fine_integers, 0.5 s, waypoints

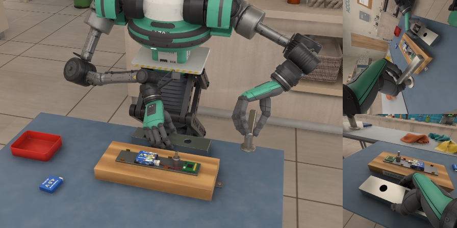R 413 122 25, -1 50 -86, 100 0 0, 52, tips 16 12 125, 21 78 125, 4 78 125, -12 78 122, -27 77 109. L 540 364 194, 49 0 -87, -2 100 -1, 15, tips 15 -32 124, 21 -61 125, 4 -62 126, -12 -52 120, -28 -57 109. Base. Camera 1385 382 752, -82 -22 -53, -27 96 1
41268,12180,2526,-19214,-19259,-5132,5153,1644,1169,12456,2115,7819,12549,427,7825,12529,-1232,7800,12168,-2681,7716,10906,53971,36360,19430,-222,26246,-13,1457,1473,-3173,12410,2130,-6076,12539,390,-6183,12577,-1216,-5161,12004,-2779,-5732,10903,0,0,0

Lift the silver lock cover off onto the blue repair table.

41237,12151,2552,-19196,-19241,-5144,6010,1649,694,12356,2129,8413,12554,433,8360,12535,-1229,8363,12174,-2665,8219,10908,53949,36344,19513,-221,26254,-10,0,1563,-5370,11609,2026,-4613,12012,451,-5157,12129,-1217,-5246,12049,-2776,-5783,10904,2,-10,-2
